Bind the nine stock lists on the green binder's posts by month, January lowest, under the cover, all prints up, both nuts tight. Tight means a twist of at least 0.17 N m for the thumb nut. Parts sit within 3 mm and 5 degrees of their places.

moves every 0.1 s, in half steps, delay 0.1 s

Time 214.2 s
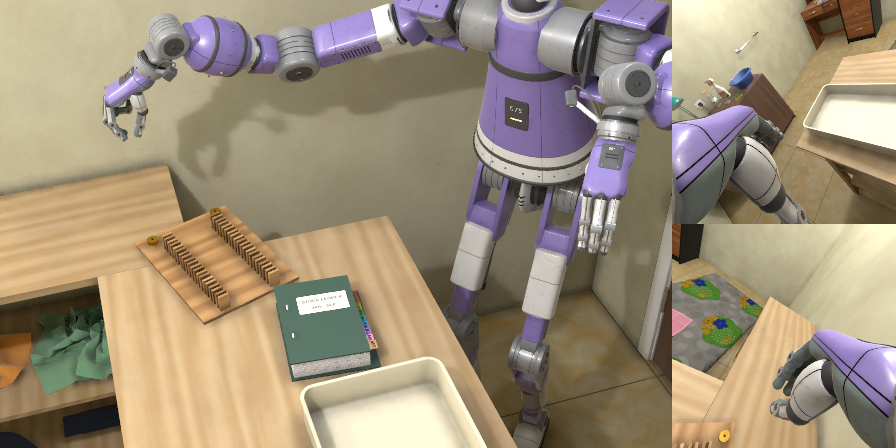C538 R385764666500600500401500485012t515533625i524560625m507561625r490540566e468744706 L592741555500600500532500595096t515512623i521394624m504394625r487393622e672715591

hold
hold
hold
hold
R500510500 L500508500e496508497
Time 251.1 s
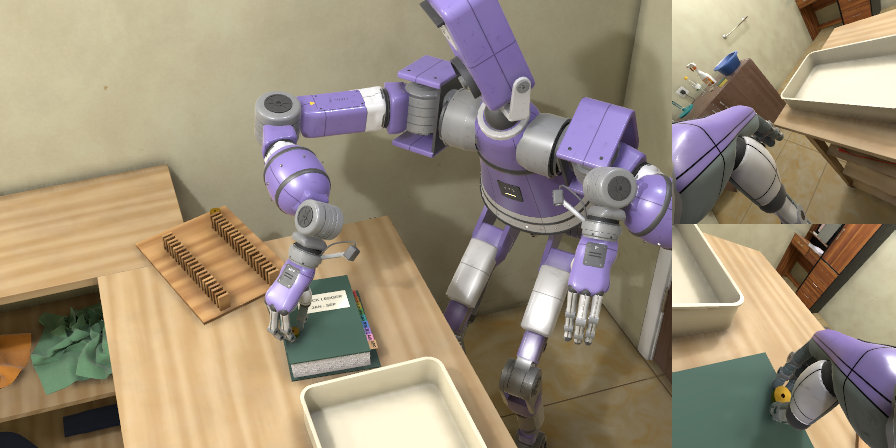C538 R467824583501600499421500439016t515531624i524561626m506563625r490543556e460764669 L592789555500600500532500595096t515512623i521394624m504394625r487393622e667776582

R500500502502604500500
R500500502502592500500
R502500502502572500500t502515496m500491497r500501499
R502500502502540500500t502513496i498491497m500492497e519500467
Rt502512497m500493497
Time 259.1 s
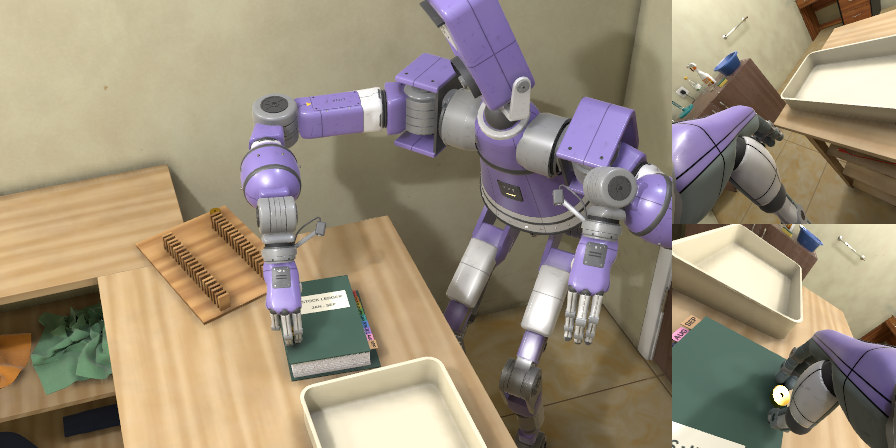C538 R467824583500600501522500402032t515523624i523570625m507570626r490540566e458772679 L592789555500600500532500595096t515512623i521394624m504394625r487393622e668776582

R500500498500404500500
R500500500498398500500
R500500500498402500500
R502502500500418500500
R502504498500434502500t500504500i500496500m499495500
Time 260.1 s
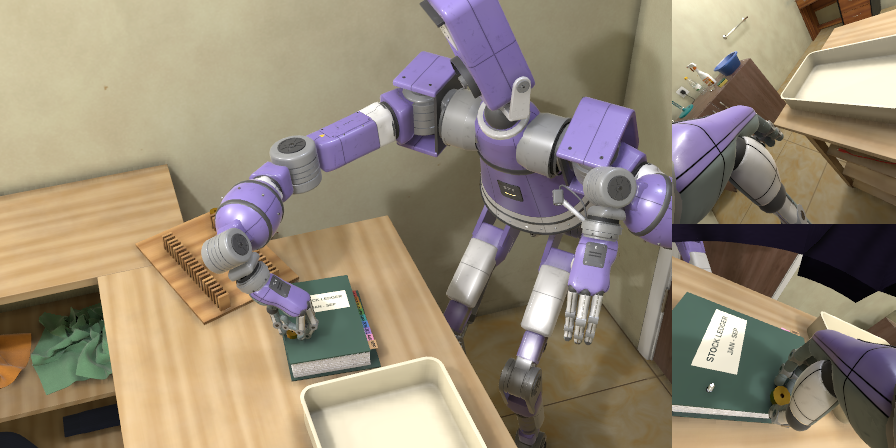C538 R467824583500600500598500482020t515528624i523564625m506563626r490540566e469776651 L592789555500600500532500595096t515512623i521394624m504394625r487393622e668776582

Rt500499500i500497500m500500499
Rt501506499i500497499m500496498
R500502500t502513496i499495498m500493496r500500497
Rt502518494i499492497m500490496
R500500500500508500500t502513496i499495498m500492497r500500497
R500500500500530500500r500500497
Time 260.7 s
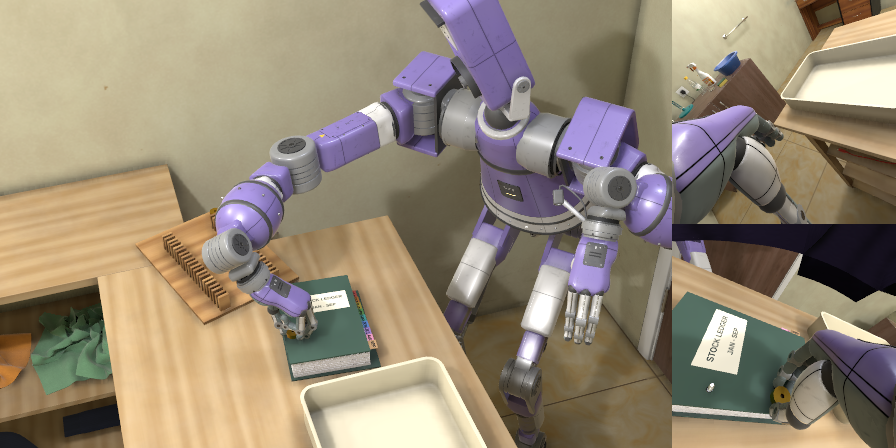C538 R467824583500600500598500481017t515530624i524562625m507562625r490540563e468776652 L592789555500600500532500595096t515512623i521394624m504394625r487393622e668776582

R500500500500558500500i499495498e464502571
R498500502500584500500m499493497r500500497
R500500502500600500500t502514496i499493498m499492497r500501497e460492602
R500500502500604500500t502516495i498492498m499491496
R500500502498598500500t502517495m500490496r500501498
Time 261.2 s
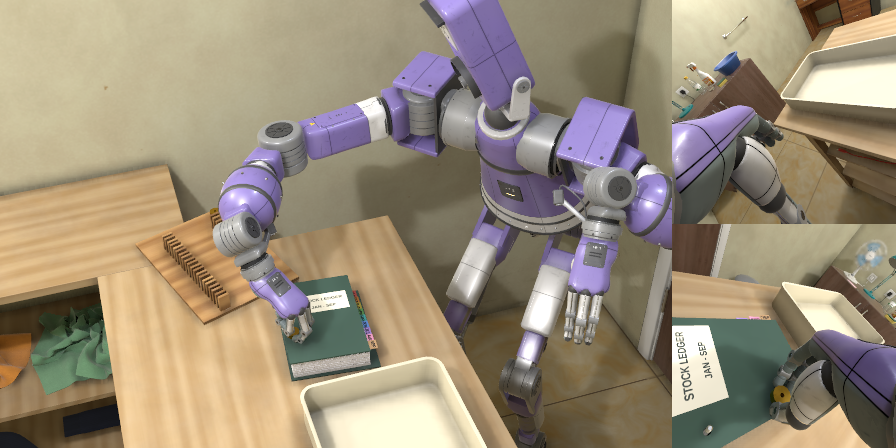C538 R467824583499600501566501425017t515531624i524562625m506562625r490541559e459775673 L592789555500600500532500595096t515512623i521394624m504394625r487393622e668776582

R500500502498594500500r500501498
R500500502498590500500i499491497e493472537
R500500502498586500500r500501499
R500500502498588500500
R500500500500590500500
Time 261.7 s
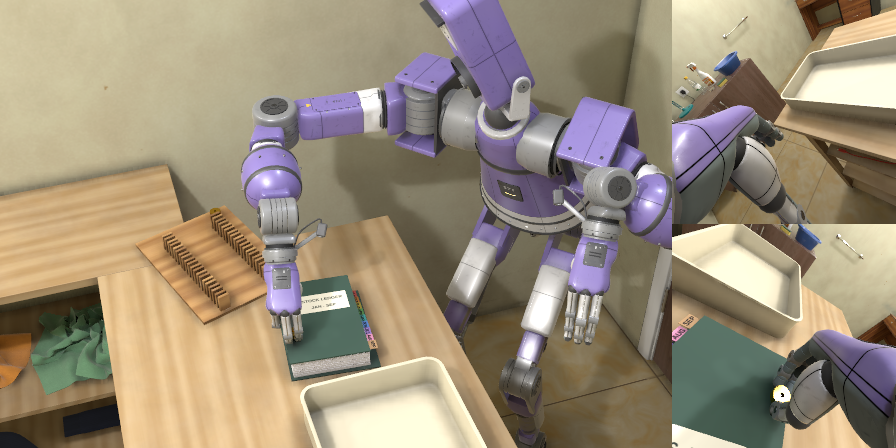C538 R467824583500600500489500401016t515531624i525562625m507562626r490542556e457770681 L592789555500600500532500595096t515512623i521394624m504394625r487393622e668776582

R502500500500598500500
R500500500500604500500
R500500500500608500500
R500500500502606500500e527500413
R500500500502588502500
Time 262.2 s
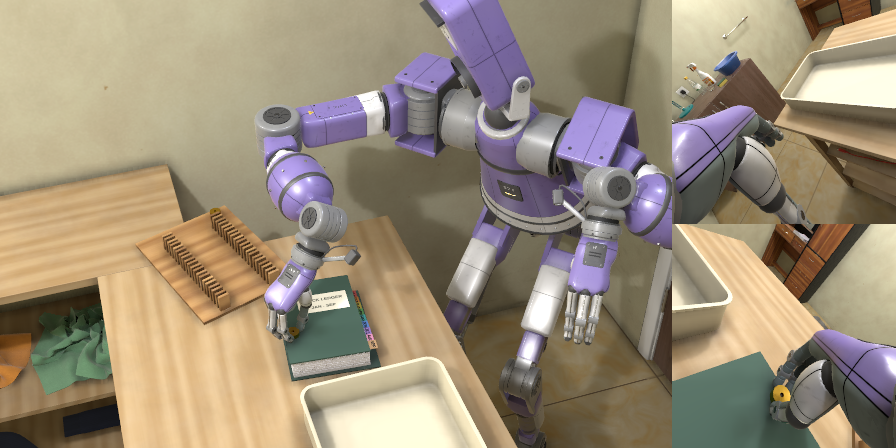C538 R467824583501600499415500448016t516531624i525562625m507562626r490542556e461771665 L592789555500600500532500595096t515512623i521394624m504394625r487393622e667776582

R500500500502568502500
R500500500502538502500
Rt500511497i498494498m499493497r500501499
hold
R500500502
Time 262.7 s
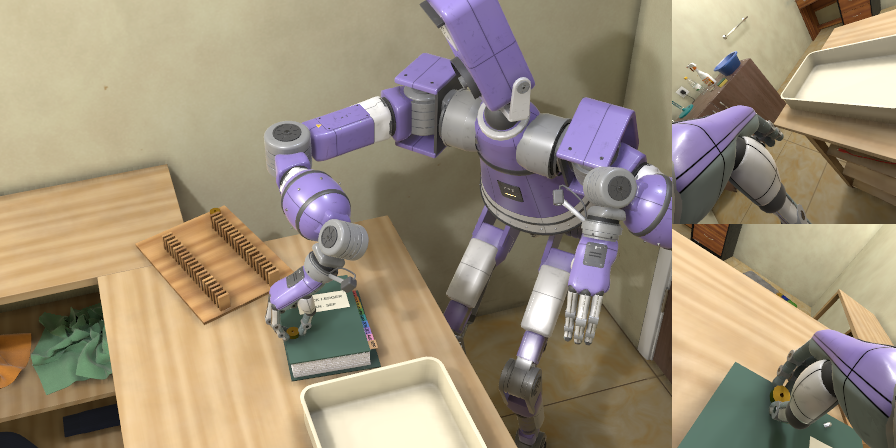C538 R467824583500600500401500486016t516531624i524562625m506562625r490543556e465772657 L592789555500600500532500595096t515512623i521394624m504394625r487393622e667776582

Rt500508498i499496499m500495498
R500498502500496500500t500502500i500499500m500499500
R500498502500490500500t500499500i500501500m500501500
R500496500500488500500t500499500i500501500m500501500
R500496500500486500500t500498500i500502500m500502500
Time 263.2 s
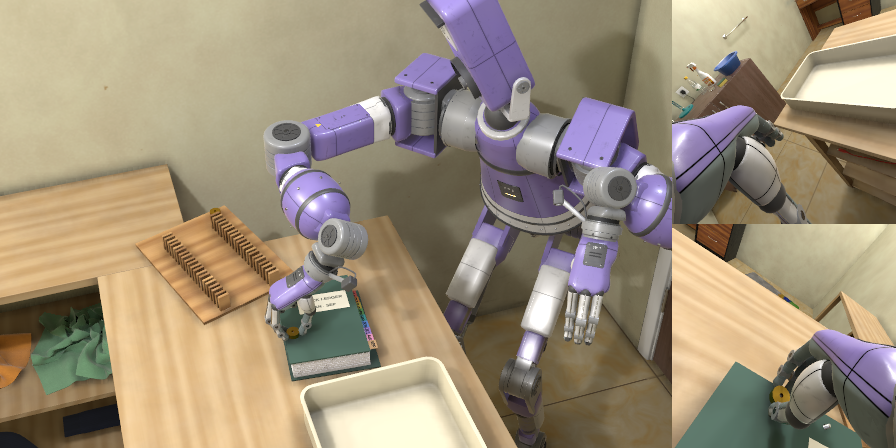C538 R467824583500600500402500482019t516529625i524564625m506563626r490543555e464772659 L592789555500600500532500595096t515512623i521394624m504394625r487393622e667776582

R500498500500474500500t500498500i500502500m500503500
R500500500500456500500t500494500i500506500m500508500r500499502e485492536
R502500500500428498500t499496500i500505500m500506500r500499505
R500500502500404498500r500499505
R500500502500392500500r500499505e478500581
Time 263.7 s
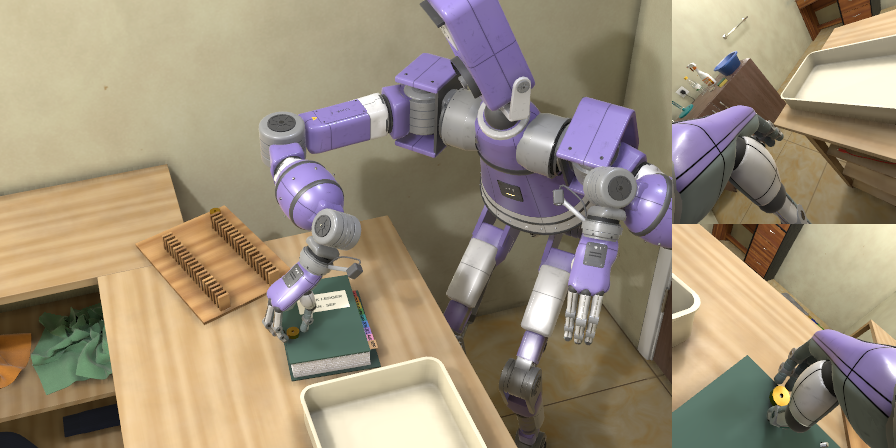C538 R467824583500600501418500443031t515524625i524570625m506570626r490542559e460771671 L592789555500600500532500595096t515512623i521394624m504394625r487393622e668776582

R500498500498392500500t500499500i499500500r500499505 Le502500500
R500498500498400498500r500499505e491490549
R498500500498408498500r500499504
R498496500498414500500r500499502
R498502500498416500500
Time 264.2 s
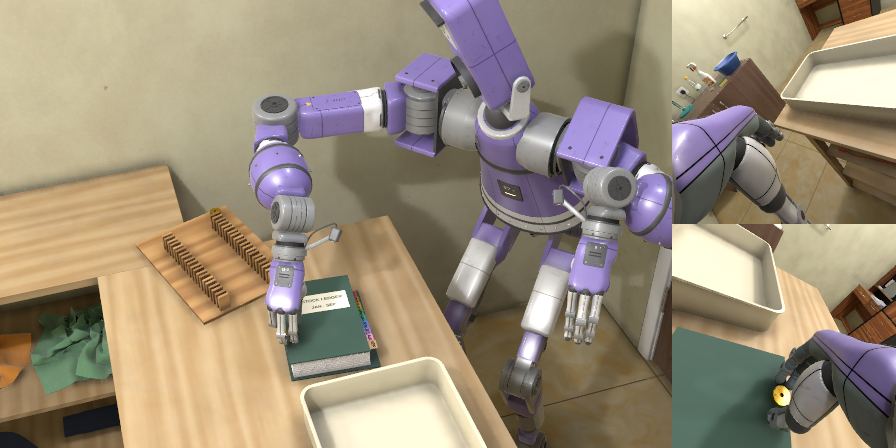C538 R467824583500600501495501400032t515523625i523570625m506570626r490541566e457770681 L592789555500600500532500595096t515512623i521394624m504394625r487393622e668775582

R498500498498414500500
R498500498500408500500e511538453
R500500500500398500500
R502504500500406500500
R502502498500424500500t500502500i500498500m500497500
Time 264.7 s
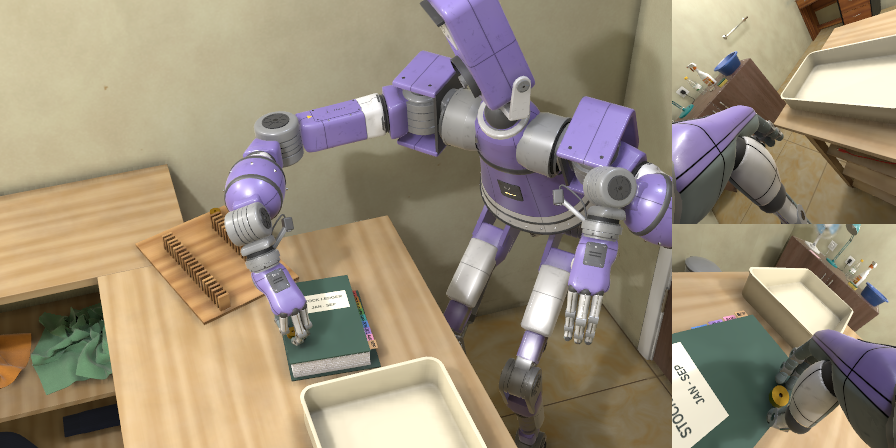C538 R467824583501600500570500429032t515523625i523570625m506570626r490540566e461778668 L592789555500600500532500595096t515512623i521394624m504394625r487393622e668775582

R502502500500444500500t500506500i500495500m500494500
R500502500500462502500i500495500
R498502500500480502500t500505500i500495500m500494499
R500500500t500505500i500495500m500494500
Rt500499500i500495500m500494500
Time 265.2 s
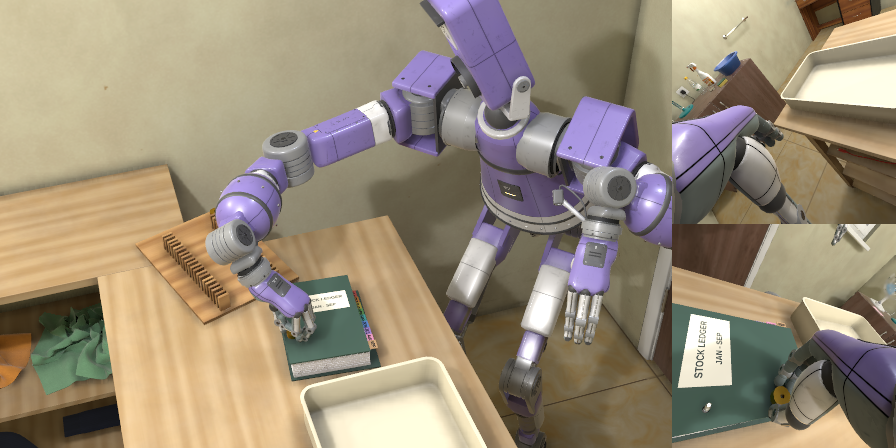C538 R467824583500600500592499460020t515529625i523564626m506564626r490540566e465778659 L592789555500600500532500595096t515512623i521394624m504394625r487393622e668775582

Rt500499500i500494500m500500499
Rt500504499i500498499m500497498
Rt501513497i499497498m500494497r500500499
Rt501517495i499495497m500491497r500500497
R498500500500502500500t501515496i499494498
R500500500500520500500r500500497
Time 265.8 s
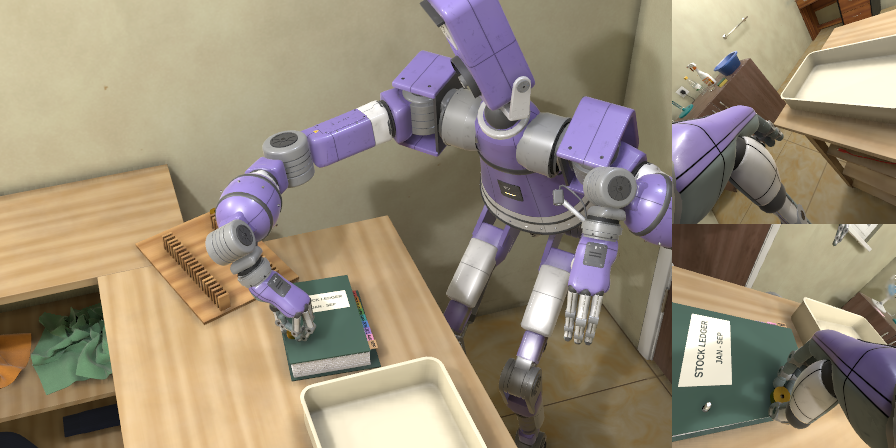C538 R467824583500600500591500460017t516531624i524561625m506563626r490540564e465778659 L592789555500600500532500595096t515512623i521394624m504394625r487393622e668775582

R500500500500546500500r500500497
R498500502500574500500e471494576
R498500502500594500500t501515496m499491497r500500497
R500500502500598500500t501516495i499492498m499490496r500501497
R500500500498594500500t501518494i498491497m499488495
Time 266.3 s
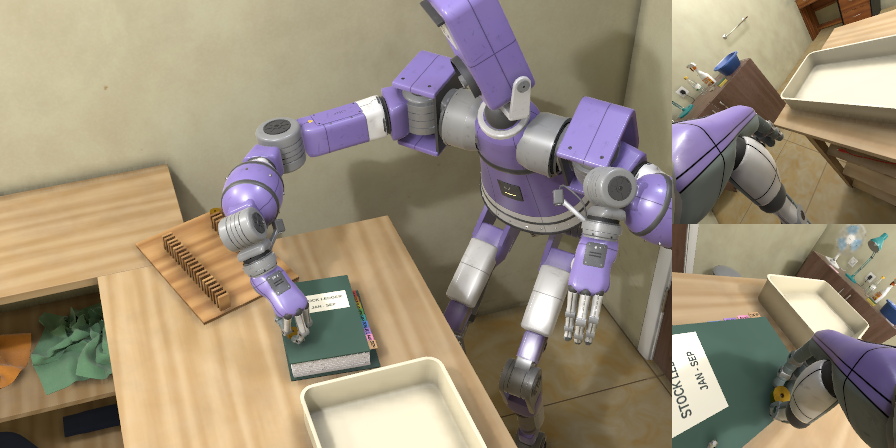C538 R467824583500600501554501416016t515531624i524561625m506563626r490540560e459776676 L592789555500600500532500595096t515512623i521394624m504394625r487393622e668775582

R500500500498590500500t502518494m500488495r500501497
R500500500498588500500r500501498
R500500500500588498500
R500500502500594498500
R500500502500598500500r500501499
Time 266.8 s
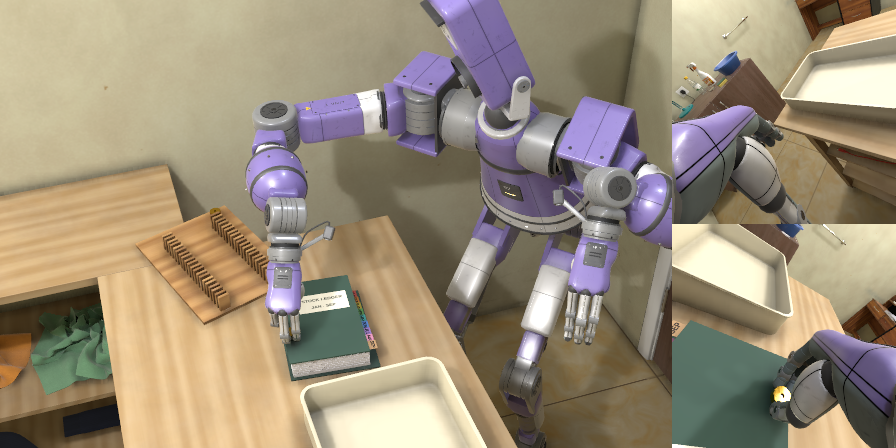C538 R467824583501600500476500403016t515531624i524561625m506563626r490542557e458774680 L592789555500600500532500595096t515512623i521394624m504394625r487393622e668775582

R500500500500604500500e511496443
R500500500502606500500
R500500500502610500500
R500500500502608500500e533504411
R502500502502590500500
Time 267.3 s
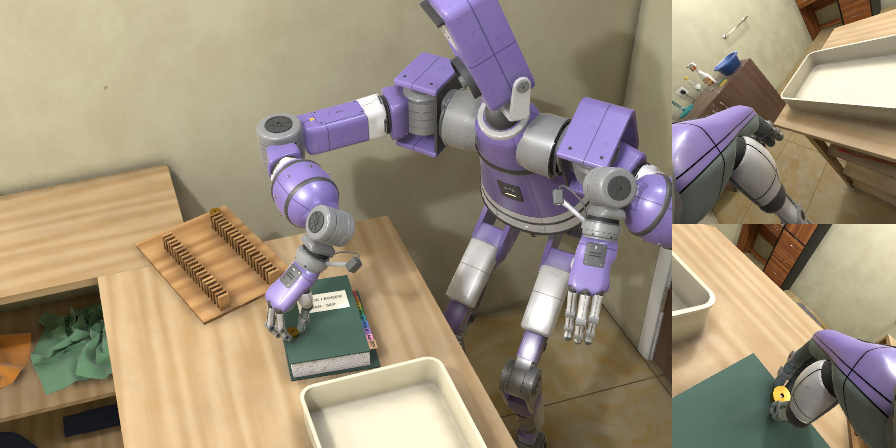C538 R467824583501600499407500464016t515531624i524561625m506563626r490543556e463774661 L592789555500600500532500595096t515512623i521394624m504394625r487393622e668776582

R502500502502570500500e530498440
R502500502502544500500
hold
hold
R502498502500496500500t502515496i499492498m500491497
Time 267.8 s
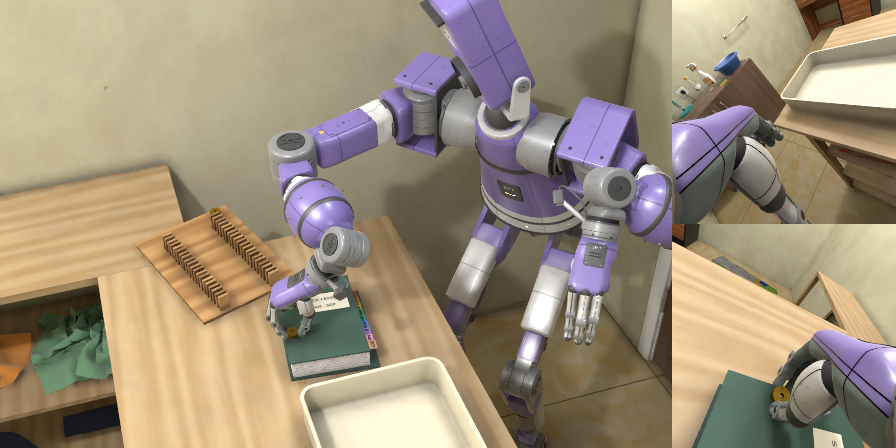C538 R467824583500600500400500506016t515531624i524561625m506563626r490543556e468774653 L592789555500600500532500595096t515512623i521394624m504394625r487393622e668775582

R502498502500490500500t501506499i500497499m500496499
R502496502500488500500t500499500i500501500m500501500
R502496500500486498500
R500498500500476498500t499498500i499502500m500502500
R500498500500460500500t499498500i499502500e481490535
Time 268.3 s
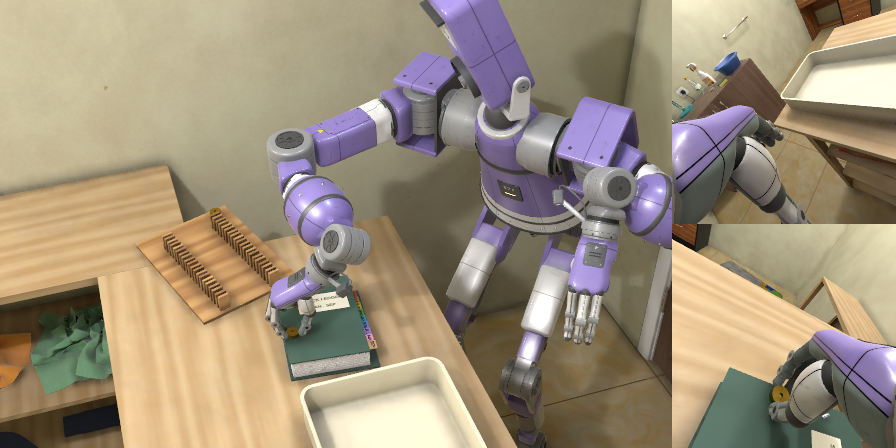C538 R467824583500600500400500497020t516529625i524563626m506565626r490543556e466774656 L592789555500600500532500595096t515512623i521394624m504394625r487393622e668775582

R500500502500434500500t499495499i499505499m500505499r500500501
R500500502500410500500t499494500i500506500m500506499r500498505
R500500502500398500500t500496500r500499505e469494588
R502500500500396498500m500502500r500499505
R502498500498392498500r500499505
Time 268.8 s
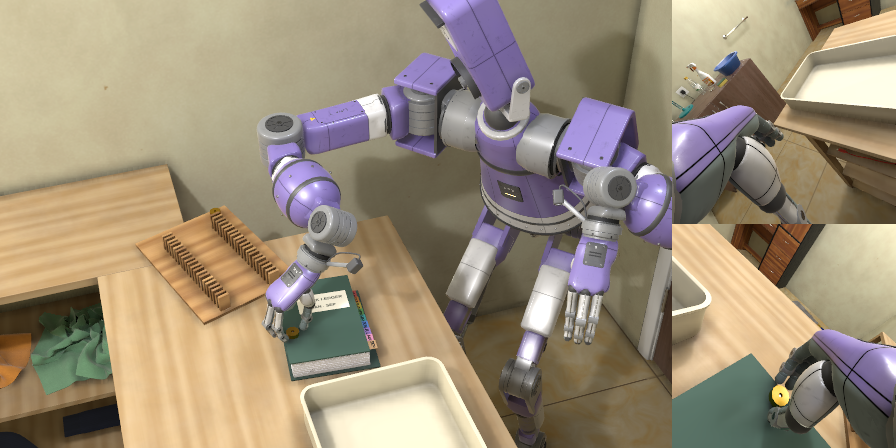C538 R467824584500600501426500433032t515523624i524570626m507571625r490542560e459772673 L592789555500600500532500595096t515512623i521394624m504394625r487393622e668776582

R500500500498396498500r500499505e489498557
R496500499498402500500
R496498499498408500500
R498498500498412500500
R498500500498414498500
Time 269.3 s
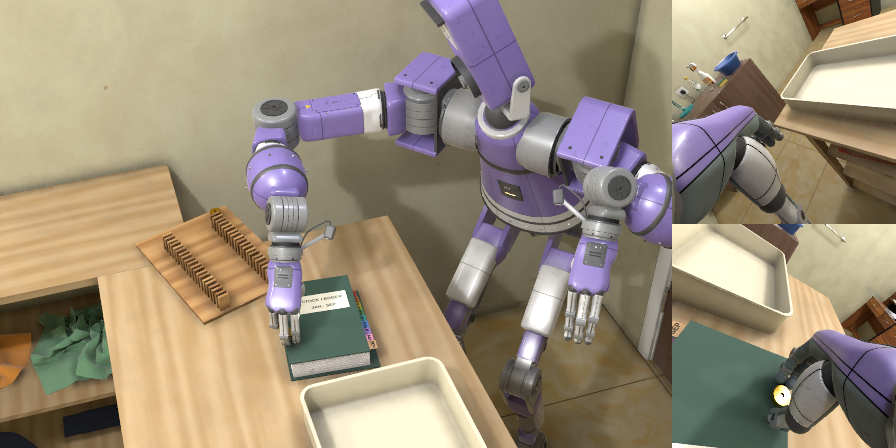C538 R467824584500600501507501400032t515523625i524570626m507571626r490541566e458773681 L592789555500600500532500595096t515512623i521394624m504394625r487393622e668775582

R498500498500412500500
R500500498500404500500
R500500498500396500500
R500502500498394500500e533504400
R500502500500400500500
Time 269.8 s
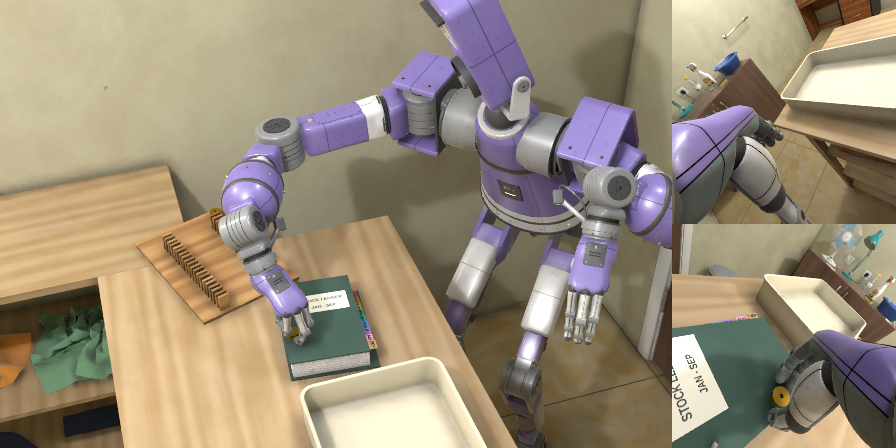C538 R467824583500600500580500440032t515523625i524570626m507571626r490541566e463777663 L592789555500600500532500595096t515512623i521394624m504394625r487393622e668776582

R500500500500416502500
R502500498500434502500t500504500i500495500m500495500
R500502500502454502500t500506500i500494500m500494500
R500502500502472502500i500494500m500494500
R500500500502488502500t500505500i500494500m500494500
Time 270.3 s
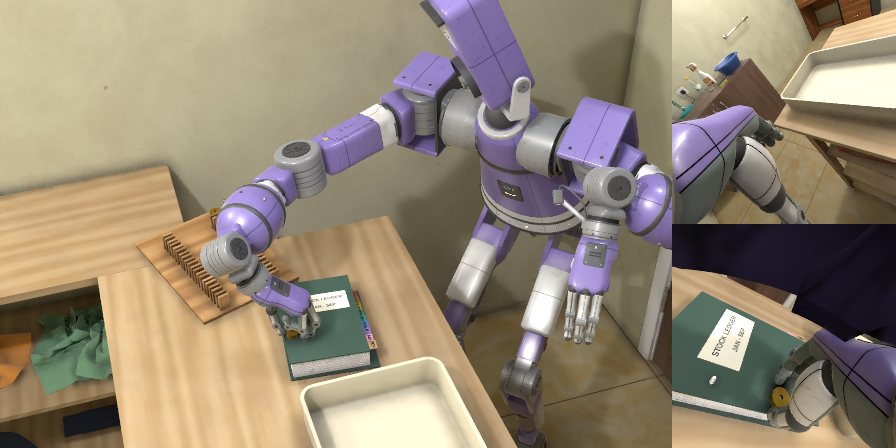C538 R467824583501600500600499498024t515527625i524565626m507566626r490541566e473776644 L592789555500600500532500595096t515512623i521394624m504394625r487393622e668776582

Rt500500499i500494500m500494500
Ri500494500m500494500
Rm500499499
R498502502500500500500t500508499i499497499m500497498
Rt501516497i499495498m499494497r500500497
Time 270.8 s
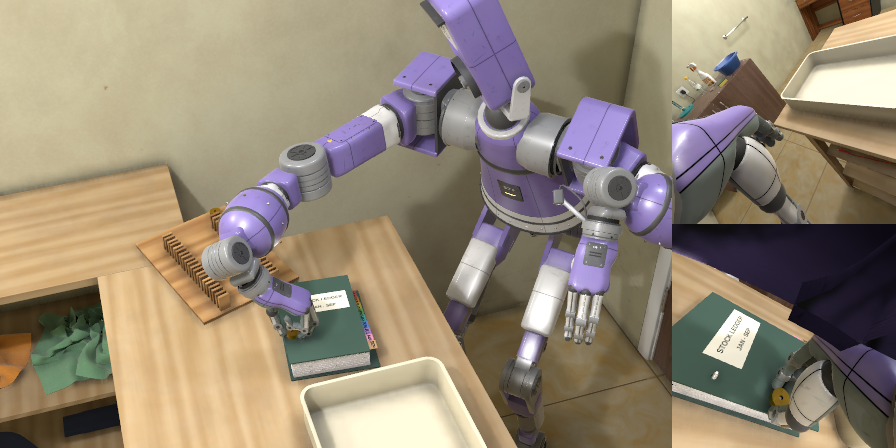C538 R467824583500600500600500501019t515527624i524560626m507562626r490541566e474775644 L592789555500600500532500595096t515512623i521394624m504394625r487393622e668776582

Rt502520495i498492497m499491496
R498500500500508500500t501513496i499494497m499492497r500500497
R498500500500532500500t501512497r500500497
R498500500500560500500e449504576
R498500500500586500500t502513497i498492498r500500497
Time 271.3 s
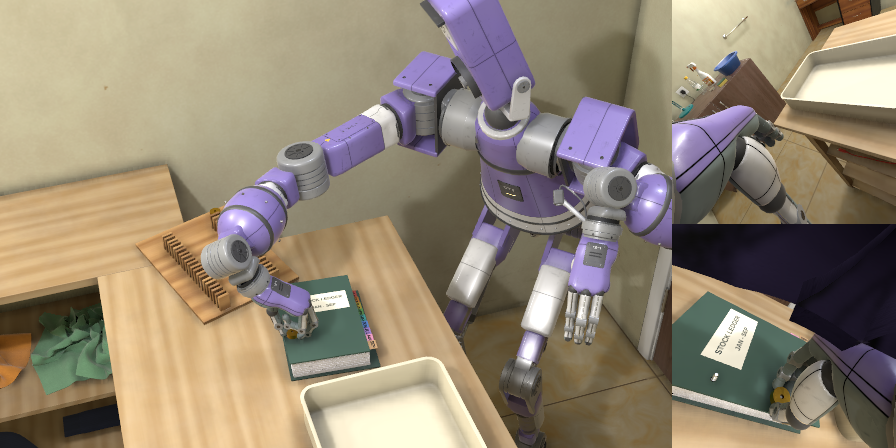C538 R467824583500600500599500485016t514530624i524560625m506562626r490541561e468776652 L592789555500600500532500595096t515512623i521394624m504394625r487393622e668776582

R500500500500602500500t503515496i498491497m500490496r500501497
R500500500498612500500t504516495i498490497
R500500500498610500500m500489495r500501497e469486600
R498500500498600498500t505517495
R498500500498596498500r500501498
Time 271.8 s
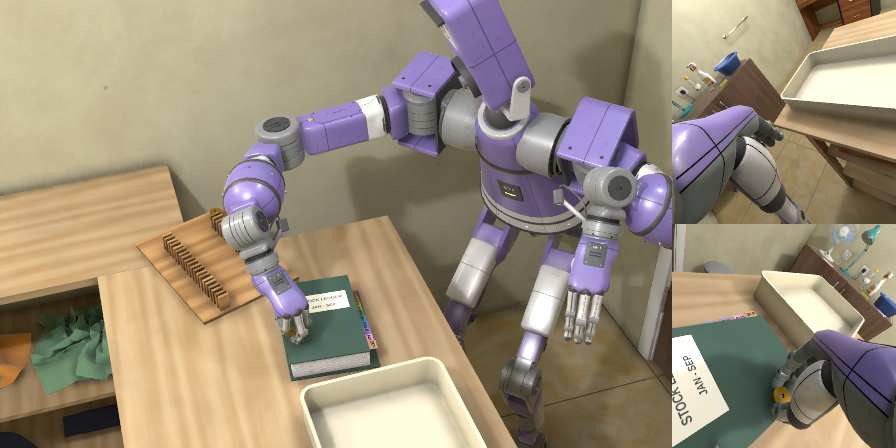C538 R467824583499600501549501413015t513531624i525560625m506562626r490542557e458775677 L592789555500600500532500595096t515512623i521394624m504394625r487393622e668776582

R500500502498590500500
R500500502498586500500
R500500502498588500500
R500502500500594500500
R500502500502604500500t507516495i497489496
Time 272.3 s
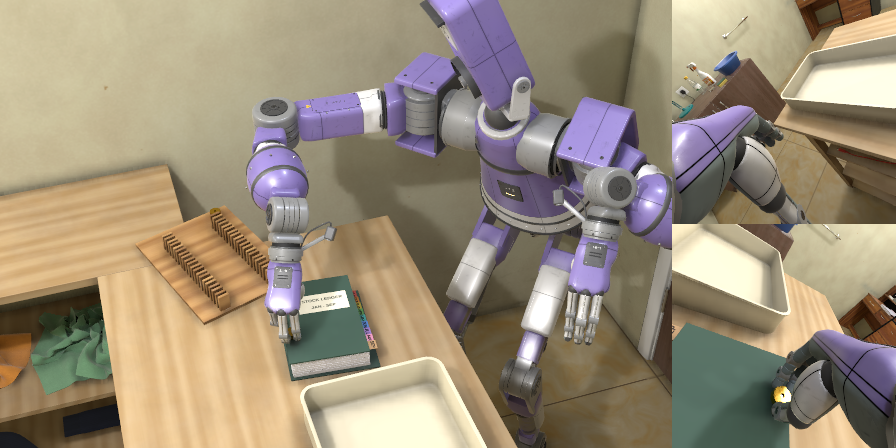C538 R467824583501600500471500404015t513532624i525560626m506563626r490543556e458772679 L592789555500600500532500595096t515512623i521394624m504394625r487393622e668776582

R500502502502608500500
R500502502500608502500e521500421
R500500502500594502500
R500500502502576500500
R500500502502544500500
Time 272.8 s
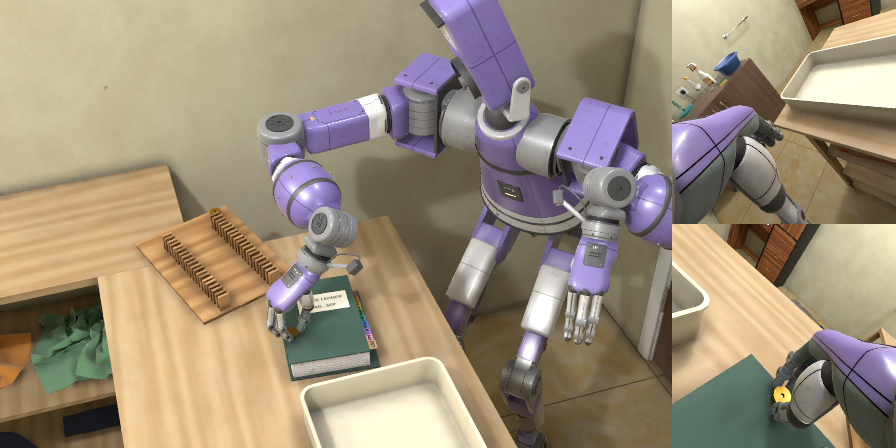C538 R467824583500600499407500462015t513531624i525560625m506563626r490543556e463773662 L592789555500600500532500595096t515512623i521394624m504394625r487393622e667776582

Rt508516495
hold
hold
R500500502502496500500t504509498i498494498m500494498
R500498502502492500500t499500500i500499500m500501500
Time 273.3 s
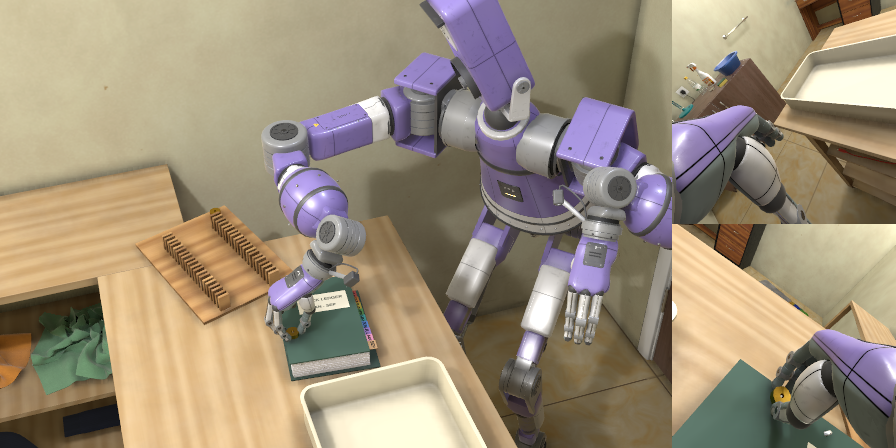C538 R467824583500600499403499475015t514531624i525560625m506562625r490543556e463773660 L592789555500600500532500595096t515512623i521394624m504394625r487393622e667776582

R500498502500490498500t500499500i500501500
R500498502500486498500t500499500i500502500m500502500
R500498502500476500500t500498500i500502500m500502500
R502498502500462500500t500498500i500502500m500503500e488492532
R500500502500438500500t501493499i500509499m500506499r500499504
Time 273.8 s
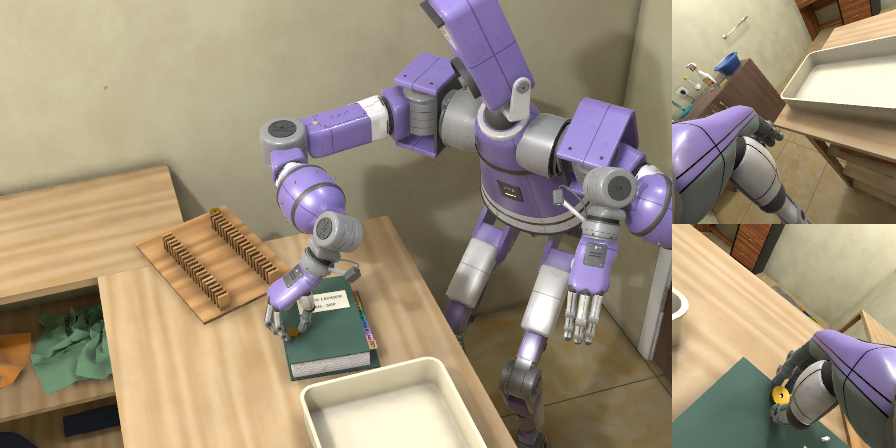C538 R467824583500600500408500460021t513529624i526563626m506565626r490543556e462772665 L592789555500600500532500595096t515512623i521394624m504394625r487393622e668776582

R500500500500412500500t501495500i498510499r500498506
R500500500500400500500i498507499r500498508e483500570
R500498500500398498500i499501500m500501500
R500500500498404498500t501500500r500500504
R500500500498408500500r500500502
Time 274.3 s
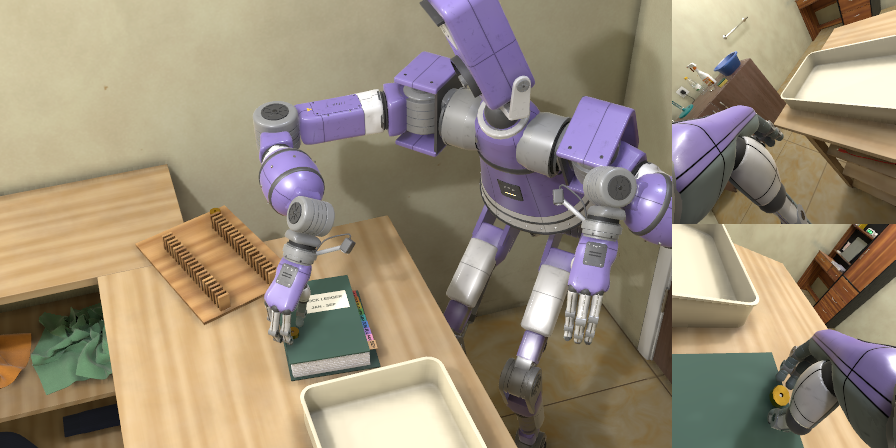C538 R467824584500600501466501406033t514523624i524571625m506571625r490540564e458772680 L592789555500600500532500595096t515512623i521394624m504394625r487393622e668775582

R498500500498412500500
R498498500498412498500
R498500500500408500500
R500500498500402500500e512514447
R502502498500406500500
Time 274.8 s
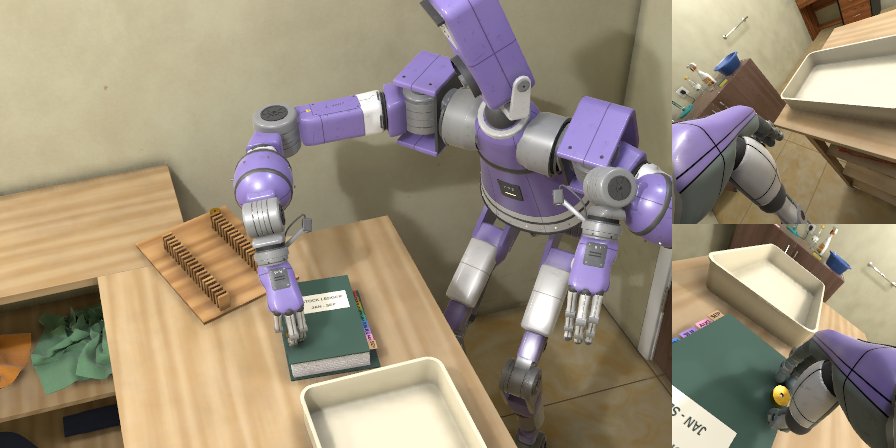C538 R467824584500600501545501411032t515523624i524571625m506571625r490540566e459776675 L592789555500600500532500595096t515512623i521394624m504394625r487393622e668775582

R502500498498422500500
R502502500498440500500
R500502500500458500500
R500502500502474500500
hold
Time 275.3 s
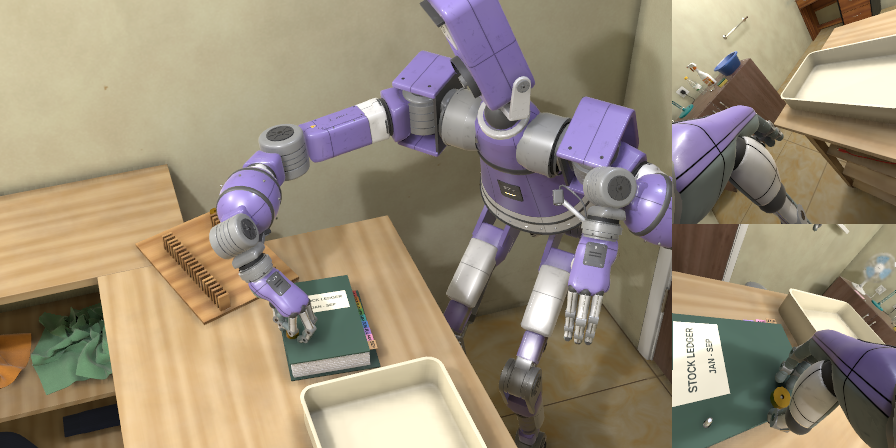C538 R467824583501600500586499450032t515523624i524571625m506571625r490540566e463778662 L592789555500600500532500595096t515512623i521394624m504394625r487393622e668775582

R500500500500498502500
hold
R498500500500500500500t500504500i500496500m500496500
hold
Rt500504500i500496500m500495500
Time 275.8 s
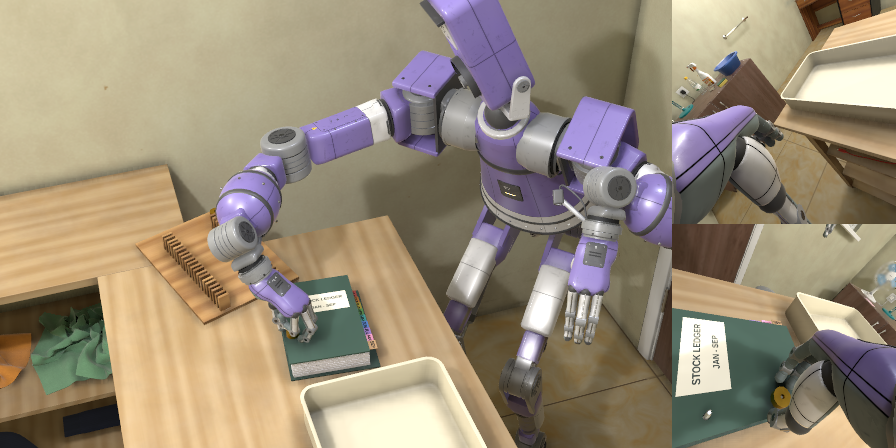C538 R467824583500600500588500452029t515525624i524569625m506569625r490540566e463778662 L592789555500600500532500595096t515512623i521394624m504394625r487393622e668775582

Rt500504500i500496500m500495500
Ri500496500
Rt500503500i500495500m500495500
Rt500499500i500495500m500500501
Ri499495500m500501500
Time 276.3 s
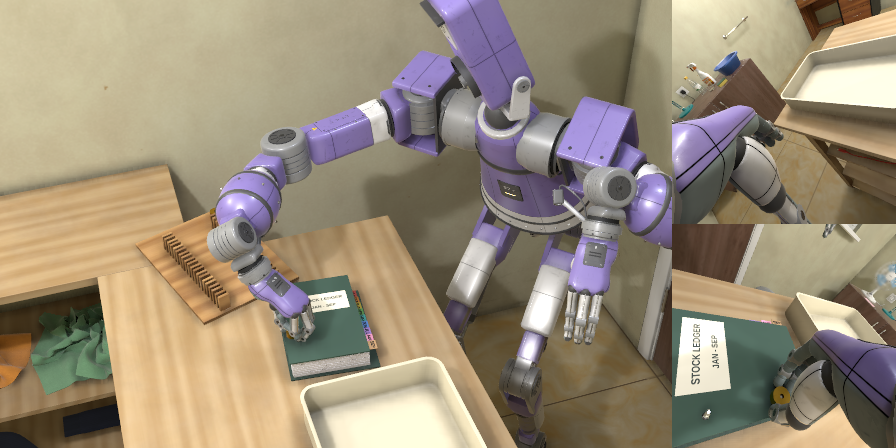C538 R467824583500600500588500452020t515528624i524562626m506563626r490540566e463778662 L592789555500600500532500595096t515512623i521394624m504394625r487393622e668775582

Rt501507498i499498499m500496498
Rt501515496i498495498m500493497r500500497
R500502500500504500500t501511497i499496498m500494498
R500500500500510500500t501512497i499494498m500494498r500500497
R500500500500518500500t501514497i499493498m499493498r500500497
R500500500500526500500t502515496m499493497e488494528
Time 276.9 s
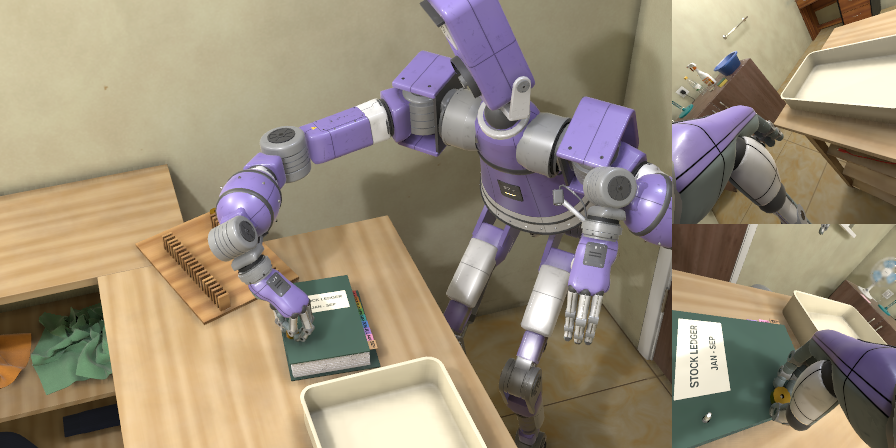C538 R467824583500600500584500446017t514530624i524561625m506562625r490540562e463778664 L592789555500600500532500595096t515512623i521394624m504394625r487393622e668775582

R500500500500526500500r500500497
Rt504516495i498492497m500492496r500501497
Rt505518494i498491497m500491496
Rt506520494i498490497m500490496r500501498
R500500500500506500500t506521493r500501498
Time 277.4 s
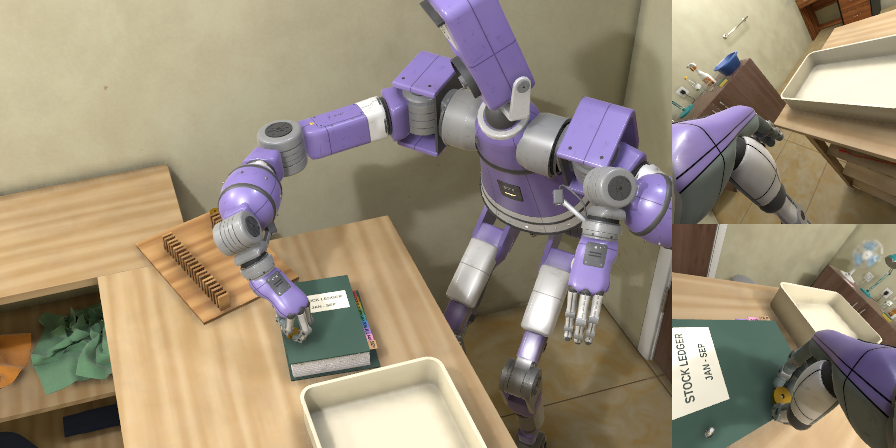C538 R467824583500600500578500437016t513530624i524561625m506562625r490542558e461777667 L592789555500600500532500595096t515512623i521394624m504394625r487393622e668776582

R500500500500518500500i498490496
R500500500500526500500r500501499
R500500500500526500500
R500500500498518500500
Rt509521493m499489496
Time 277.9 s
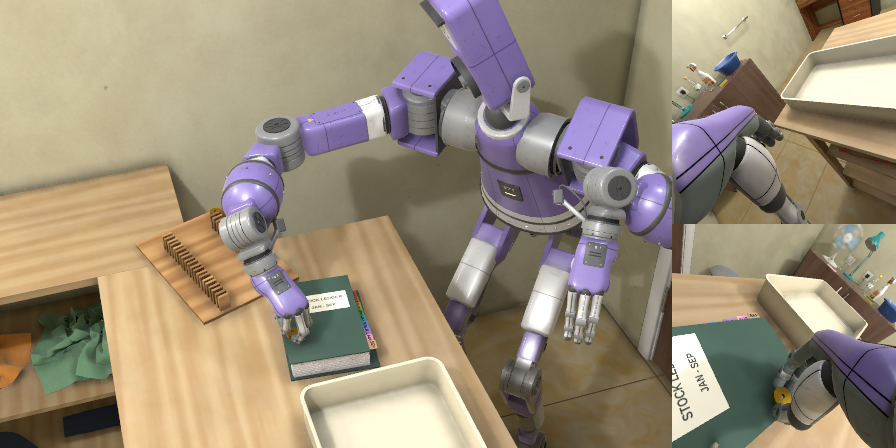C538 R467824584500600500566500424016t511530624i524561625m506562625r490543556e460777672 L592789555500600500532500595096t515512623i521394624m504394625r487393622e668776582

hold
hold
R500500500502510500500
R500500500502520500500
R500500500500528500500
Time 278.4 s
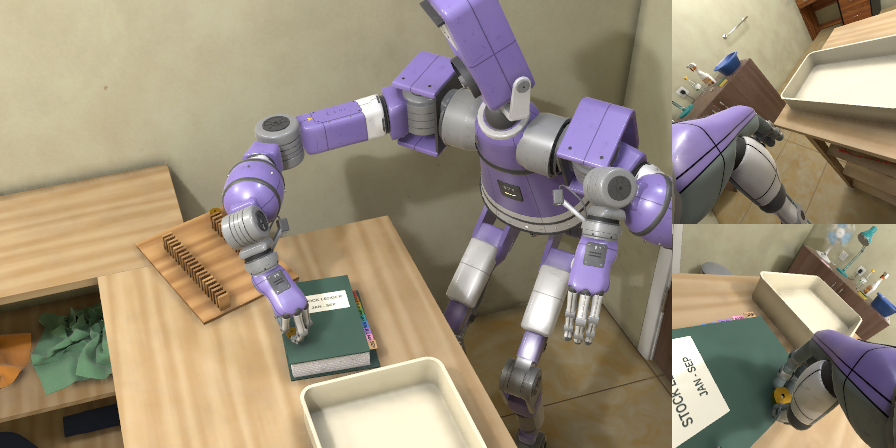C538 R467824584500600500560500420016t512530624i524561625m506562625r490543556e459777674 L592789555500600500532500595096t515512623i521394624m504394625r487393622e668776582

R498500500498534500500t509522493m500489495e493488525
R498500500500536500500
R500500500500536500500
R500500500500530500500
R500500500500524500500
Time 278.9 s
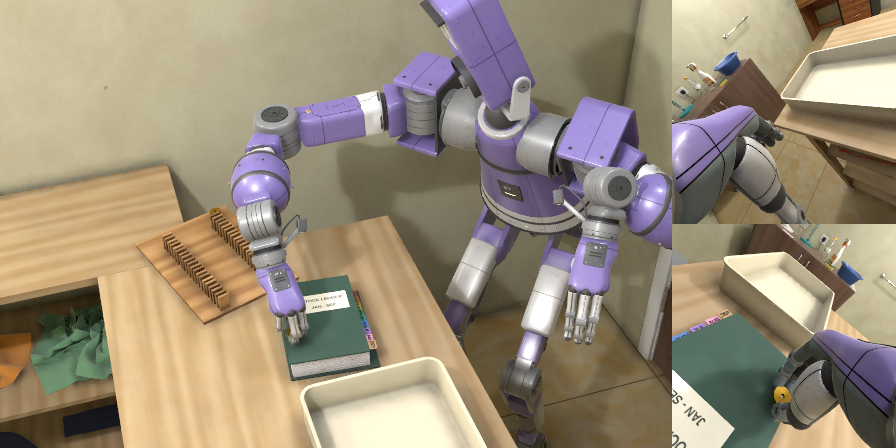C538 R467824583500600500534500406015t516531624i524560624m506563625r490543556e458774679 L592789555500600500532500595096t515512623i521394624m504394625r487393622e668776582

R498500500500514500500
hold
R496500499t503520492m499487494
hold
R496500499500502500500
R496500499500508500500t502519493i499492498
R496500499500514500500
